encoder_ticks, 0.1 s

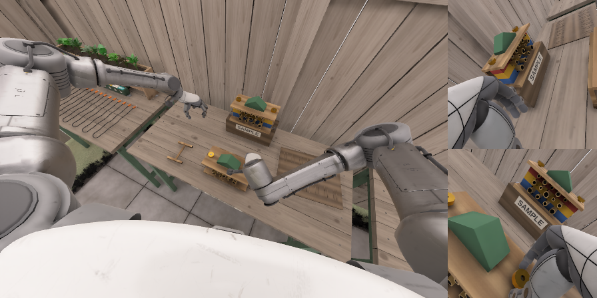R joints 65 33 -111 128 14 -91 127, 448 -35 132, -1 0 -100, 100 -2 -1, 18, tips 15 26 135, 16 76 136, 7 46 78, -11 43 71. L joints 75 63 -96 91 116 -28 -36, 681 272 200, 0 0 -100, -48 88 -1, 59, tips 12 -13 134, 26 -88 135, 7 -88 135, -11 -44 72. Torso joints 903. Base. Camera 126 14 769, 54 11 -83, 19 -98 0
2787,2425,782,3501,2210,1017,3492,18,15,26,135,16,76,136,7,46,78,-11,43,71,2902,2761,957,3085,3365,1734,1634,59,12,-13,134,26,-88,135,7,-88,135,-11,-44,72,903,0,0,2048

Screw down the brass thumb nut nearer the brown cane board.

2778,2403,790,3499,2210,994,3502,17,15,27,135,16,75,136,7,47,80,-11,43,71,2903,2761,957,3086,3364,1734,1635,59,12,-14,134,26,-88,135,7,-88,135,-11,-44,72,903,0,0,2048
